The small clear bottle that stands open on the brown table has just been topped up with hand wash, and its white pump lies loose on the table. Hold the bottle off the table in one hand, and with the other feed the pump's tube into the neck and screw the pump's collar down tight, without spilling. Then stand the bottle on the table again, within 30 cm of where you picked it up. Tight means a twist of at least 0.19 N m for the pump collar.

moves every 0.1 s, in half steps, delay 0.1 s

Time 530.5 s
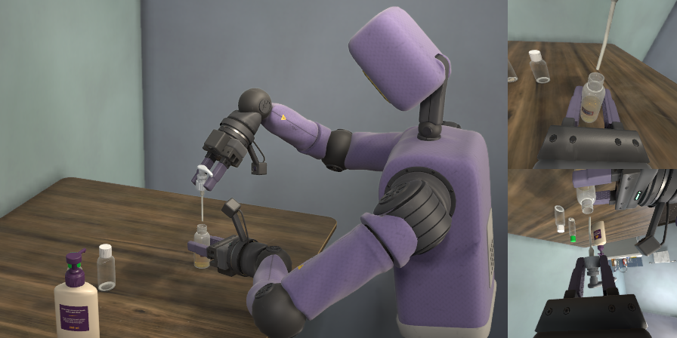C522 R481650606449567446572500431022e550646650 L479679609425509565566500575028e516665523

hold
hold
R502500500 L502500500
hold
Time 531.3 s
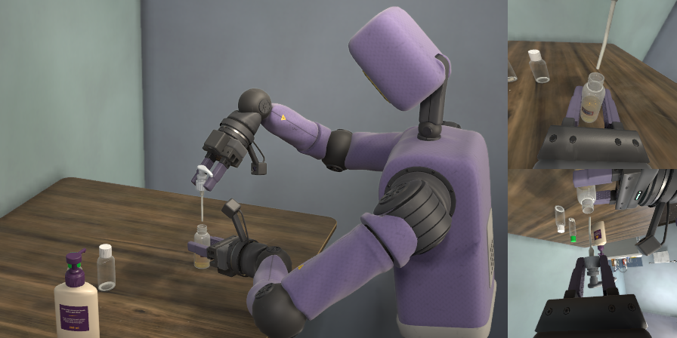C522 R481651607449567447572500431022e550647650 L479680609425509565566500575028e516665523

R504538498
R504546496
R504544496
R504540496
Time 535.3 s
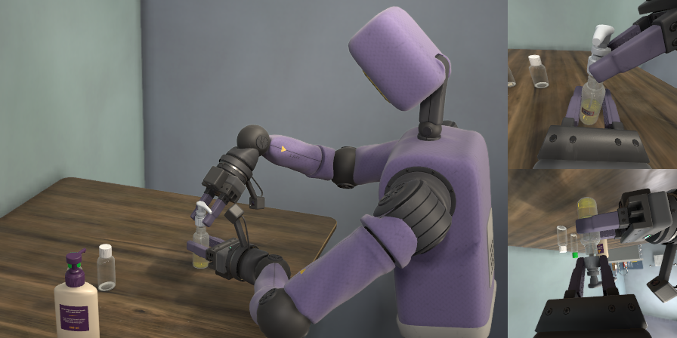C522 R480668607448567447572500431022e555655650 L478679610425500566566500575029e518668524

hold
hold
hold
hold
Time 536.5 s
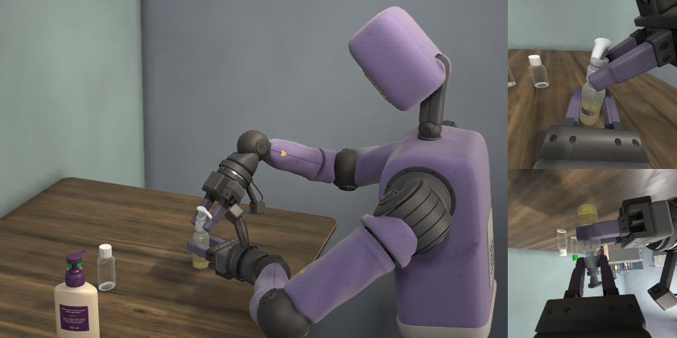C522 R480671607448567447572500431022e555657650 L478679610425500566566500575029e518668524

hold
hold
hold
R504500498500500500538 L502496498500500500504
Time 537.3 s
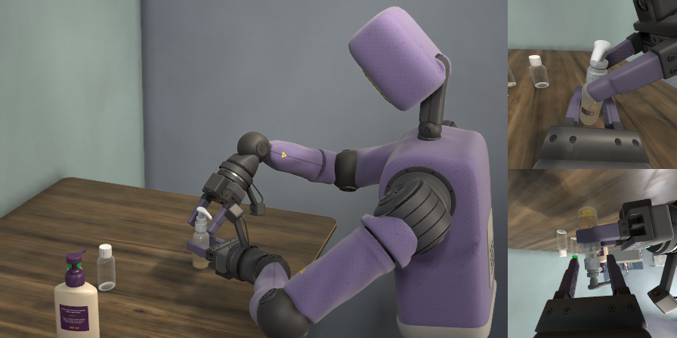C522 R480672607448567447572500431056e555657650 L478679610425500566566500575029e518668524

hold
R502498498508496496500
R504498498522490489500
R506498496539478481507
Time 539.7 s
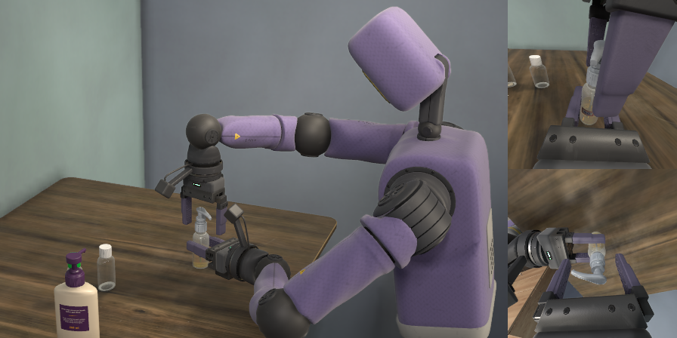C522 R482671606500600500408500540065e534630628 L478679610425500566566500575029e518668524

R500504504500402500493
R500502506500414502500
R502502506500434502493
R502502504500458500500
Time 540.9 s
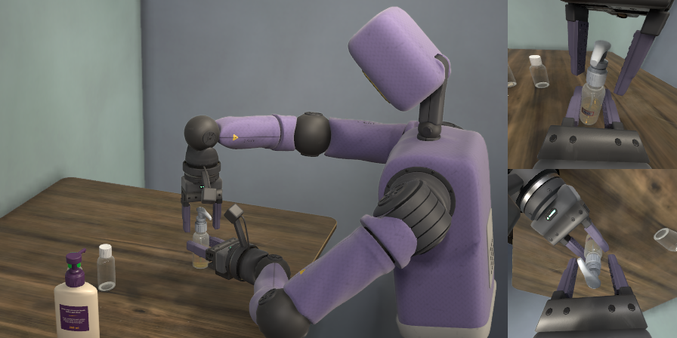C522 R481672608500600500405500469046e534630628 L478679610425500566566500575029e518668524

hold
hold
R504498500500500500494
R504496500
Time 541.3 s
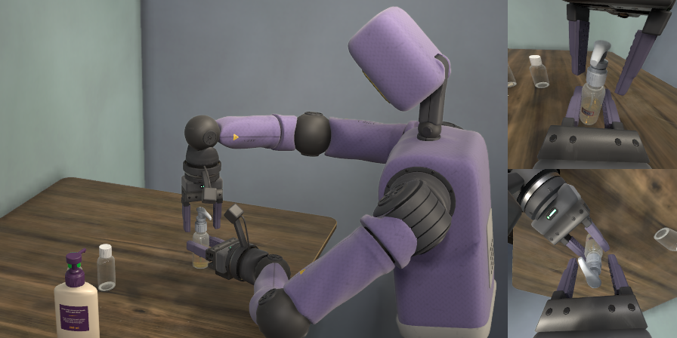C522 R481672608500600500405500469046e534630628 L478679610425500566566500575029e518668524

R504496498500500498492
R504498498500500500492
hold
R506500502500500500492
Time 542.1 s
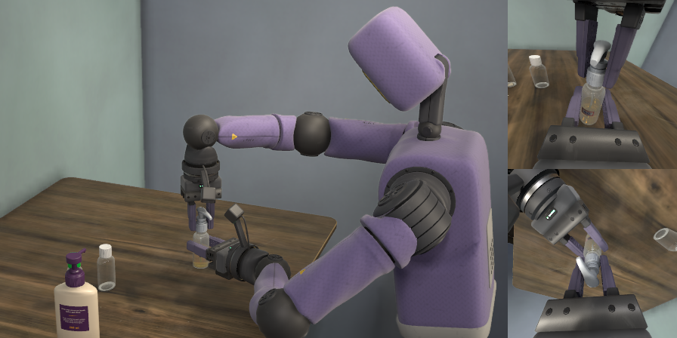C522 R481672608500600500405500469022e534630627 L478679610425500566566500575029e518668524

R506498500500544500500
R506500500500582500492
R506500500500600500500
R506500500500604500500
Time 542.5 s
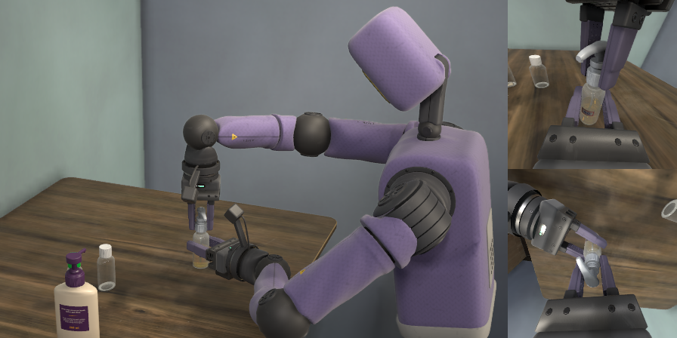C522 R481672608500600500402500522022e534630627 L478679610425500566566500575029e518668524

R506498502500604500500
R504498502500604500500
R504500500500602500500e498512490
R506500500502602500500
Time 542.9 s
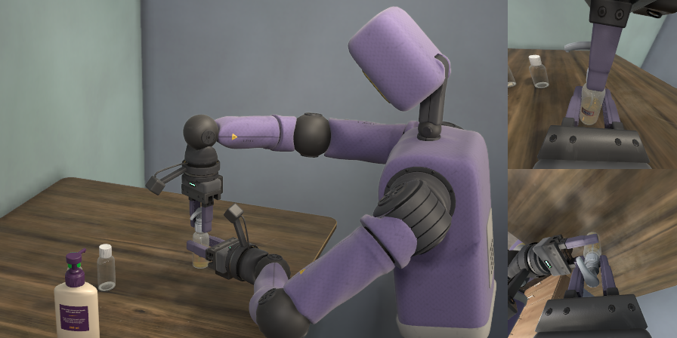C522 R481672608500600499448501585022e534632627 L478679610425500566566500575029e518668524

R506500500500604500500
R506498502500604500500 L502498500500500502500
R506498502502604500500
R506500500500604498500
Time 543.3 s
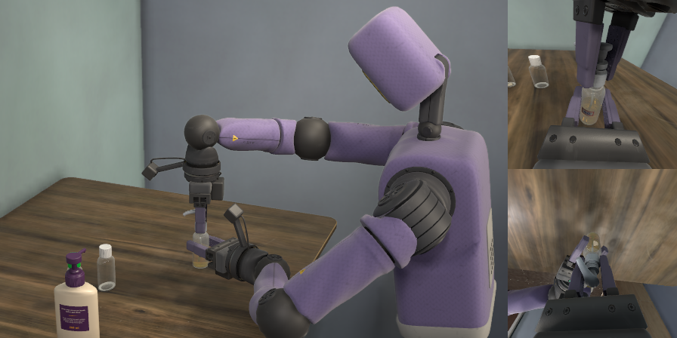C522 R481672608499600500525501597022e534633628 L478679610425500566566500575029e518668524

R506500500500602498500
R506498500500604498500
R506498502500604498500
R506498502500596498500
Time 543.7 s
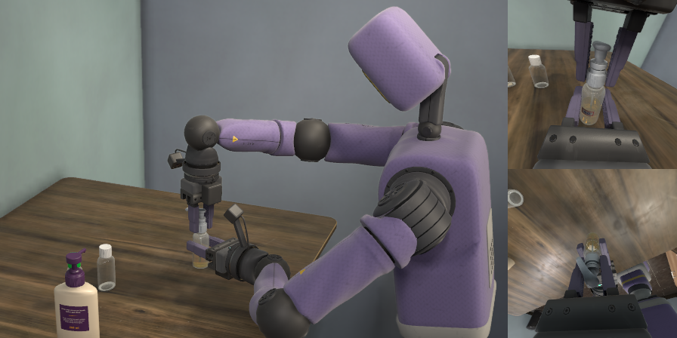C522 R481672608499600500581501558022e534633628 L478679610425500566566500575029e518668524

R506498502500560498500
hold
hold
hold
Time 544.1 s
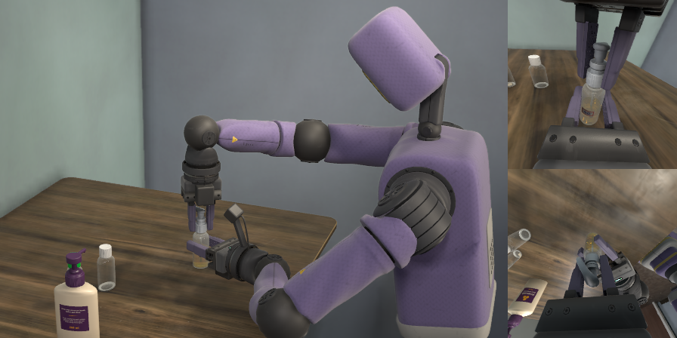C522 R481672608499600500597501525022e534633627 L478679610425500566566500575029e518668524

R506498500502500500514
hold
hold
hold
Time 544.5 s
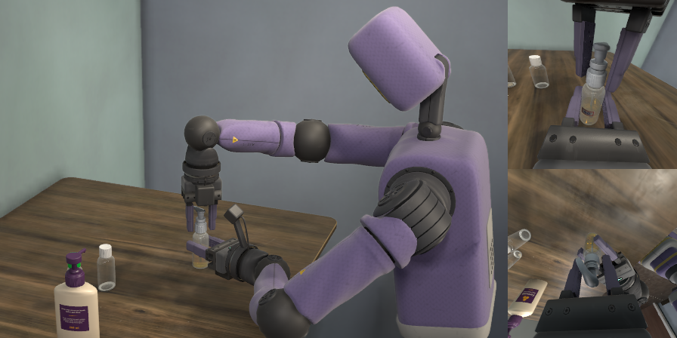C522 R481672608499600500597501525036e534633627 L478679610425499566566500575029e518668524

hold
hold
R504498502500476500532
R504498502500434500500
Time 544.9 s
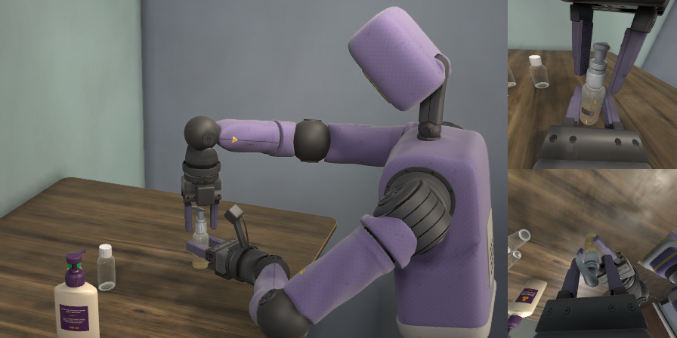C522 R481672608500600501595500533050e534633627 L478679610425500566566500575029e518668524

R504498504500406500500
R502500504500398500500
R502500504500398500500
R504498502500398500500
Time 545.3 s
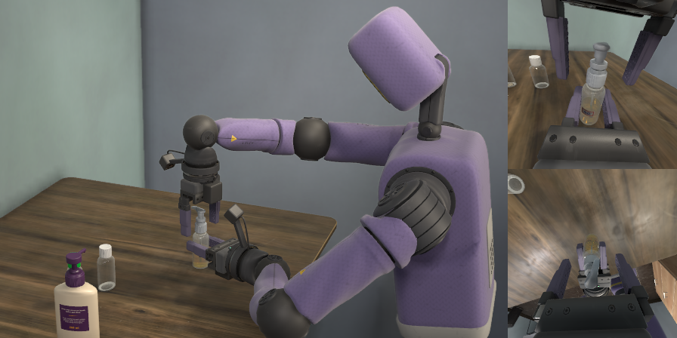C522 R480672608500600500547500589068e533632627 L478679610425500566566500575029e518668524

R504498502500396500500
R504498502500396500500
R504498500500398500500
R506498500498398500500
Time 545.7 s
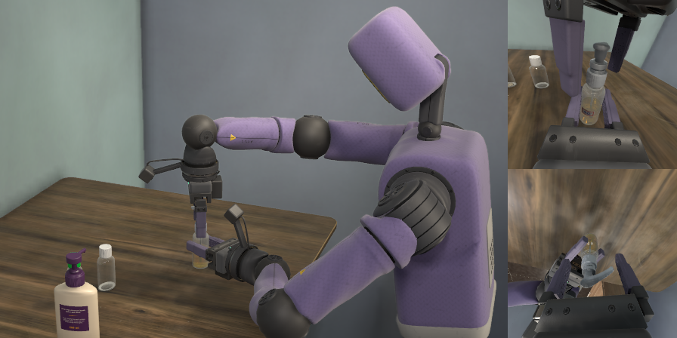C522 R480672609500600500470500595068e533631627 L478679610425500566566500575029e518668524

R506500500498396500500
R506500498500396500500
R508498496500398500494
R508498498500398502500
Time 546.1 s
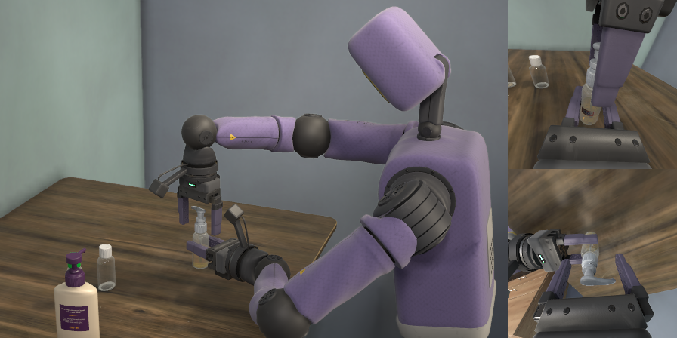C522 R480672608501600500415501553068e533631627 L478679610425500566566500575029e518668524

R508498498500398502492
R508498496500398500492
R506498498500422500500
R506500500500464500492
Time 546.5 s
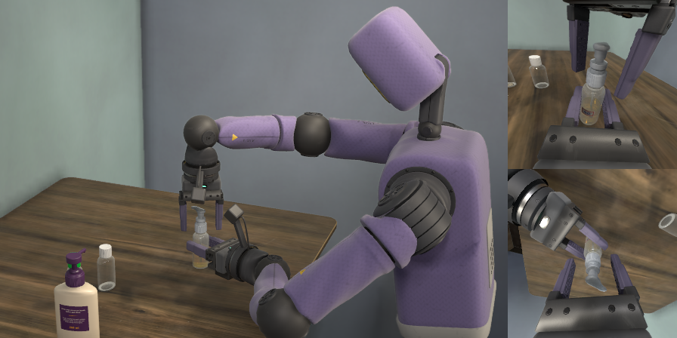C522 R481672608500600500402500480054e534630628 L478679610425500566566500575029e518668524

R506500500
R506498500500500500492
R504498500500500500500
R504498500500500500492
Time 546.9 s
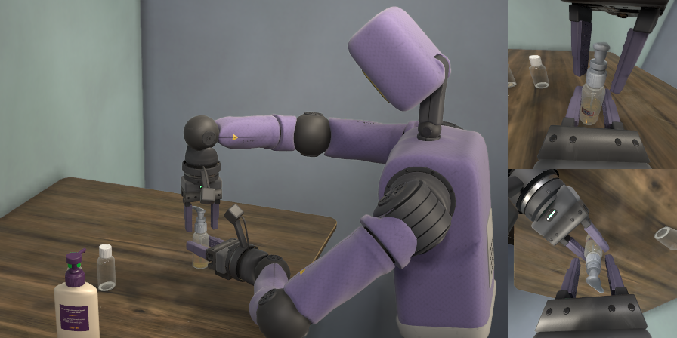C522 R481672608500600500404500471038e534630628 L478679610425500566566500575029e518668524

hold
R506498500500500500492
hold
R506500500500500500492
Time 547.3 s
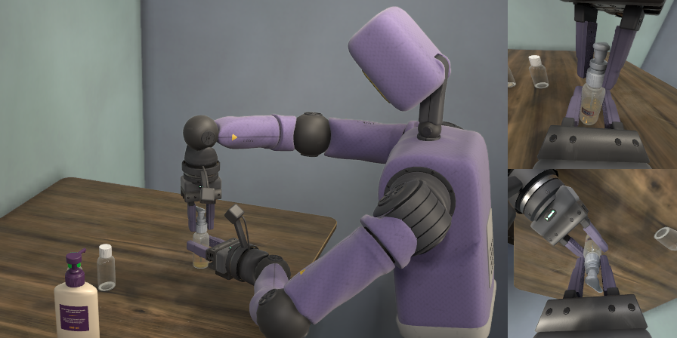C522 R481672608500600500404500471023e534630627 L478679610425499566566500575029e518668524

hold
R506498500500500500492
R506498502500524500500
R506500502500566500500
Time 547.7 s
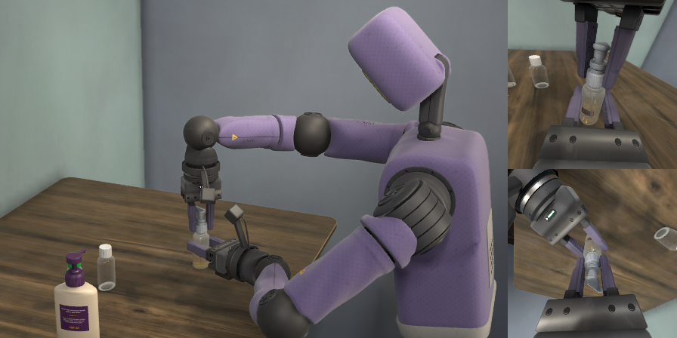C522 R481672608500600500402500478022e534630628 L478679610425499566566500575029e518668524

R506500500500594500500
R506500500500602500500
R506500500500604500500
R506500500500604500500
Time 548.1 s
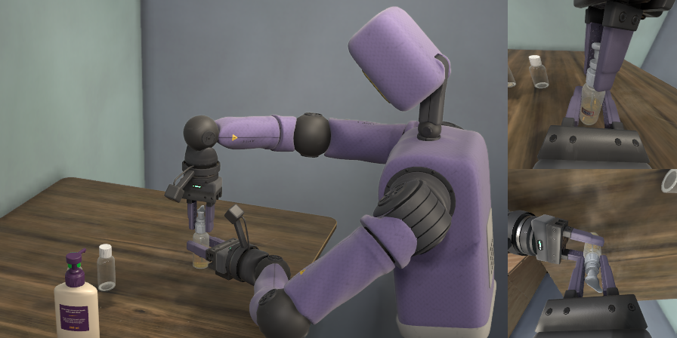C522 R481672608500600500409500541022e534631628 L478679610425499566566500575029e518668524

R506500502500604500500
R506500502500604500500e496510492
R506500500500604500500
R506500500500604498500
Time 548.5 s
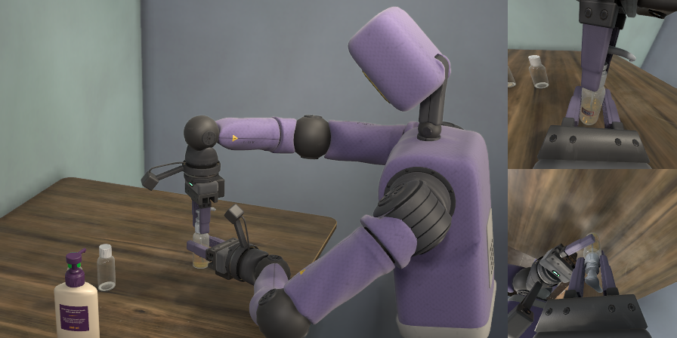C522 R481672608500600499466500594022e534632628 L478679610425500566566500575029e518668524

R506498500500604498500
R506498500500604500500
R506500500500604500500
R506500502500602498500
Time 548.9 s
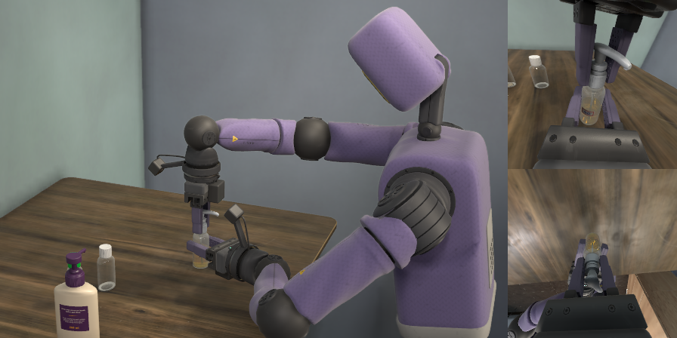C522 R481672608499600500553501585022e534633628 L478679610425500566566500575029e518668524

R506500502500602498500
R506500500500604500500
R506498500500580500500
R506498500500536498500
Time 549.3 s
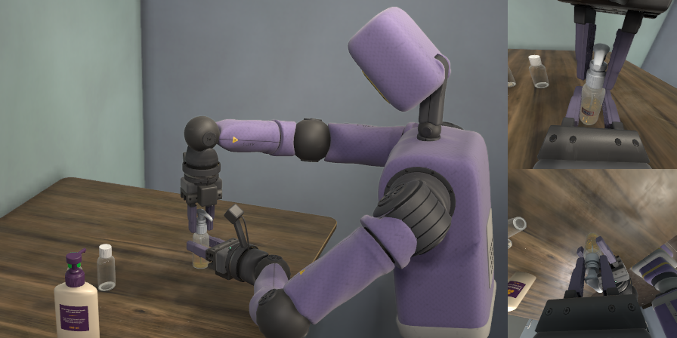C522 R481672608499600500594501534022e534633628 L478679610425500566566500575029e518668524

hold
hold
R506498502500500500514
hold
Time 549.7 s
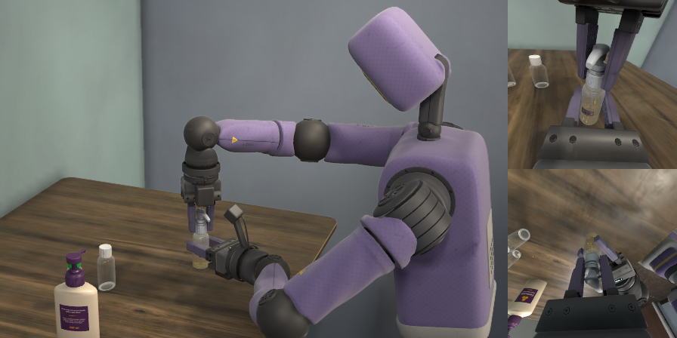C522 R481672608499600500597501526022e534633627 L478679610425500566566500575029e518668524

hold
hold
R506500498500494500532
R506500498500456500500
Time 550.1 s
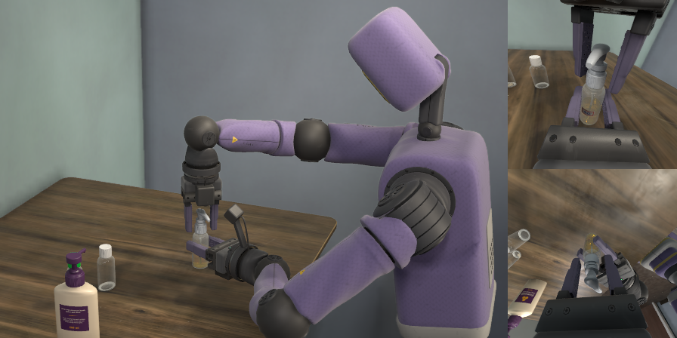C522 R481672608500600500596500528050e534633627 L478679610425500566566500575029e518668524

R506498498500416500500
R508498498500400500500
R508498496500398500500
R506498496500398500500
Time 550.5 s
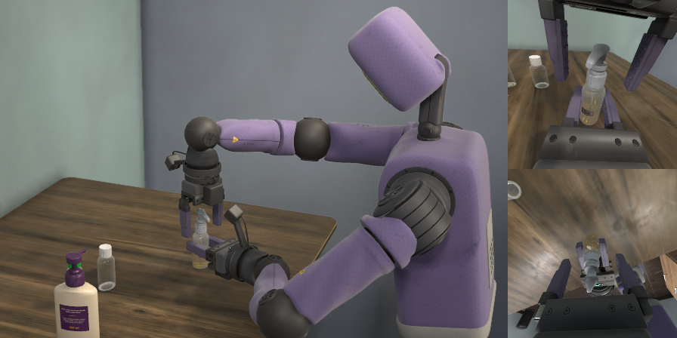C522 R481672607500600500563500578068e534633628 L478679610425500566566500575029e518668524

R506498498500398500500
R506500498500398502500
R506500500500398502500
R506498500500396500500
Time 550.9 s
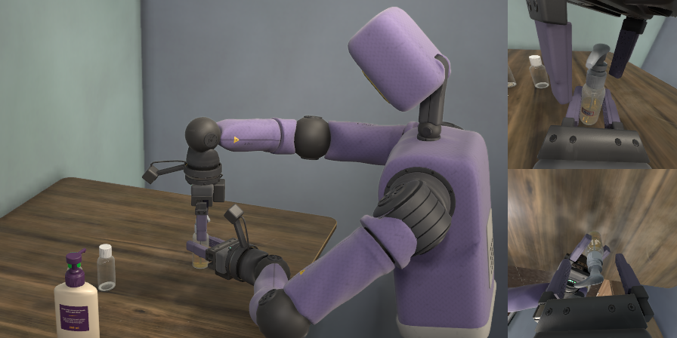C522 R482672607500600500489500599068e534632628 L478679610425500566566500575029e518668524

R504498500500396500500
R504498502500398500500
R504498504500398500494
R502498504500396500500
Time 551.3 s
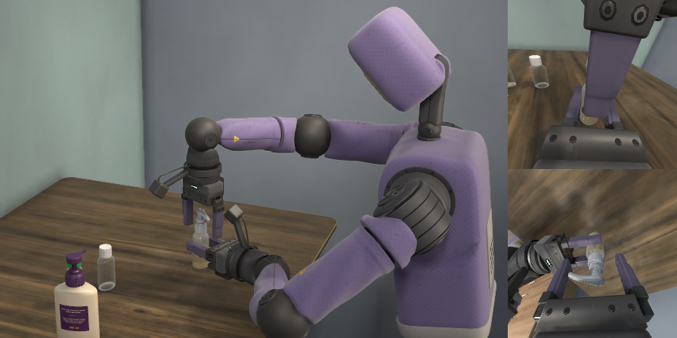C522 R482672607500600500416500554067e534631628 L478679610425500566566500575029e518668524

R502498504500398500492
R502500502500398500492
R502500502500404500492
R504498502500440500492
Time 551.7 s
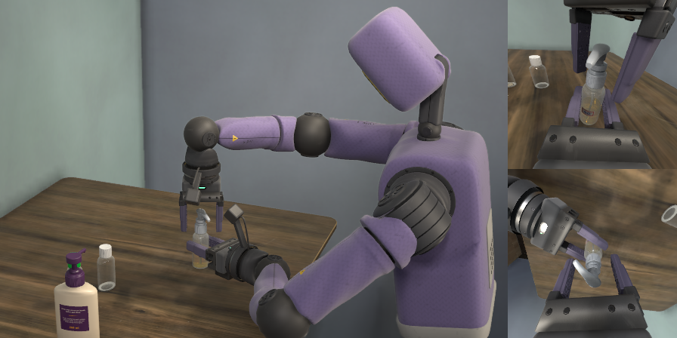C522 R481672608500600500402500480051e534630628 L478679610425500566566500575029e518668524

R506498502500480500492
R506498500500498500492
R506498500500500500492
R504498500500500500492
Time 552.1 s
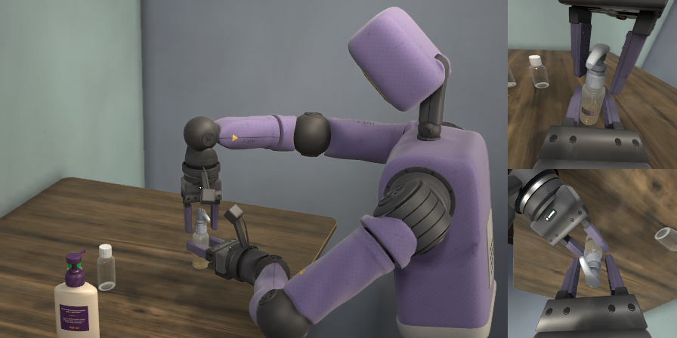C522 R481672608500600500404500470035e534630628 L478679610425500566566500575029e518668524

R504498500500502500492
R506500500500502500492
R506500500500500500492
R506500500500500500492
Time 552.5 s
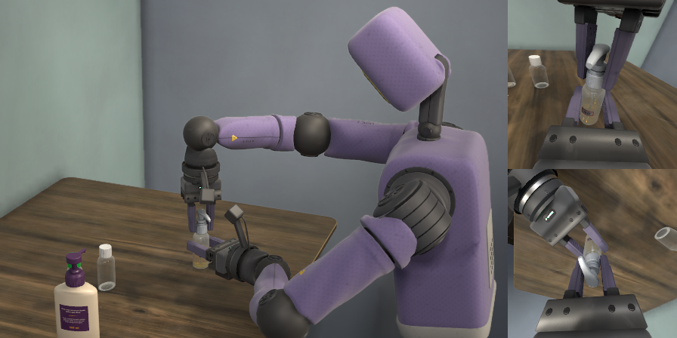C522 R481672608500600500404500471023e534630628 L478679610425499566566500575029e518668524

hold
R506498500500500500492
R506498502500506500500
R506500502500544500500
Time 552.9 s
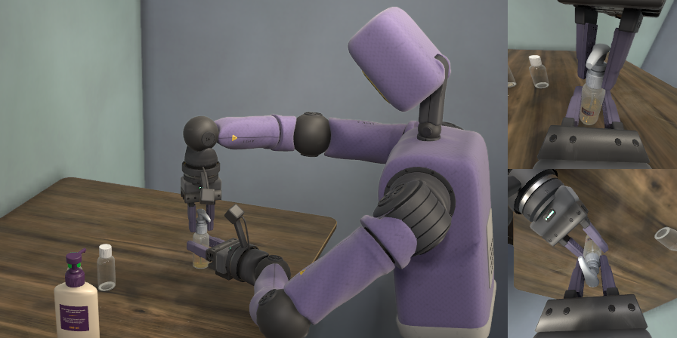C522 R481672608500600500404500473022e534630628 L478679610425499566566500575029e518668524

R506500500500584500500
R506500500500600500500
R506500500500604500500
R506500500500604500500
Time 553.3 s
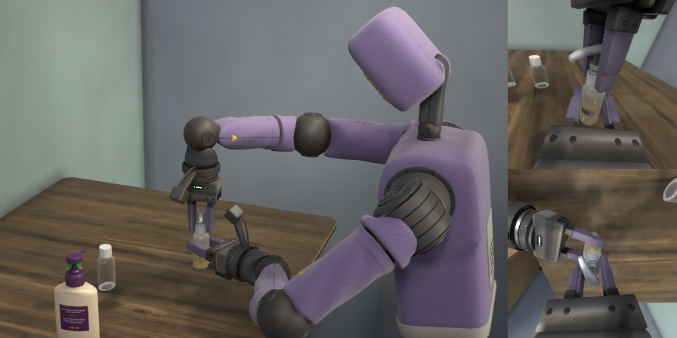C522 R481672608500600500409500542022e534631628 L478679610425499566566500575029e518668524

R506500500500604500500e498512492
R506500502500604500500
R506500502500604500500 L502498500
R506500500500604500500
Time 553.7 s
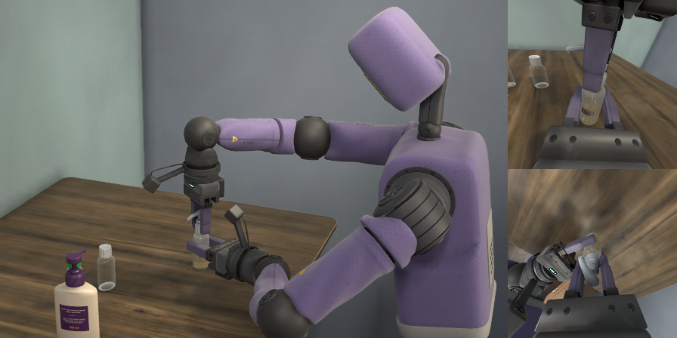C522 R481672608500600499466500594022e534632628 L478679610425500566566500575029e518668524

R506500500500604498500
R506500500500604498500
R506500500500602500500
R506500502500602500500
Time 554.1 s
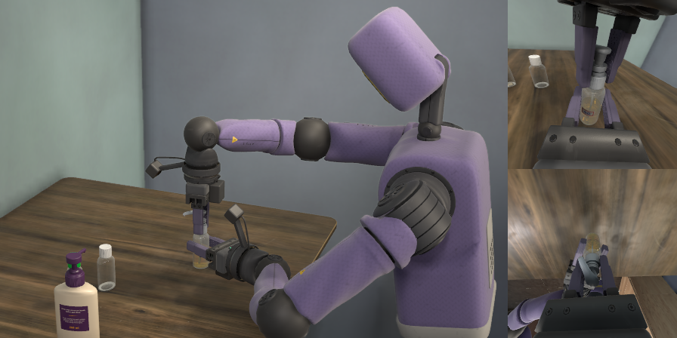C522 R481672608499600500544501590022e534633628 L478679610425500566566500575029e518668524

R506500502500604498500
R506500500500604498500
R506500500500596500500
R506498500500560500500
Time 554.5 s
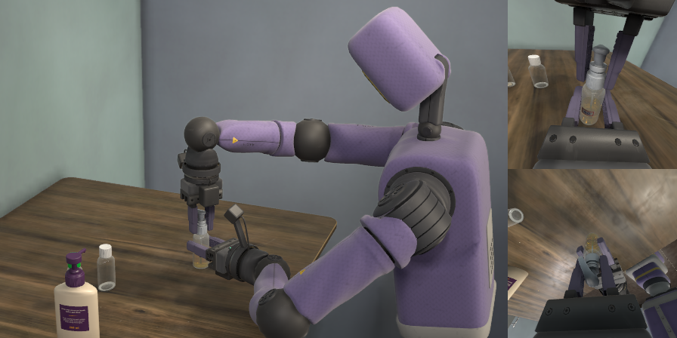C522 R481673608499600500594501535022e534634628 L478679610425500567567500575029e518668523

R504500502500522498500
R504500502
hold
R506498502500502500490 L502496498500496500490
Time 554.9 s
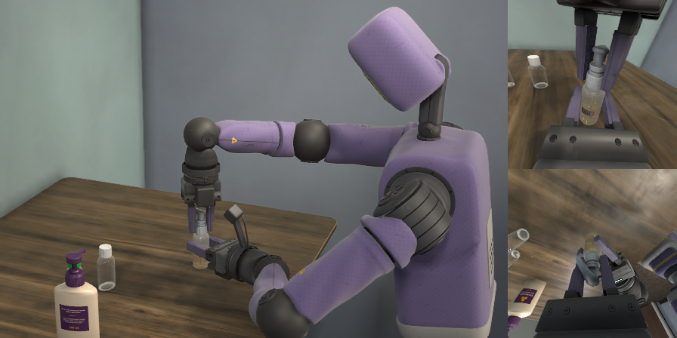C522 R481673607500600500596500526022e534633627 L478679610425500567567500575029e517668524

R506500502500510500500
R506500502500516500500
R504500502502512500500
hold
